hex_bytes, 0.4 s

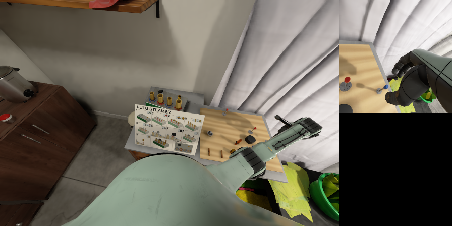R 722 669 336, 0 100 0, 88 0 47, 55, tips 19 19 149, 31 93 150, 8 93 150, -13 48 79. Base. Camera 1577, 2 80 60, 100 -2 0

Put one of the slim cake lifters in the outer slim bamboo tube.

80380091080080080085B800800800800800800800800800800800800800800800
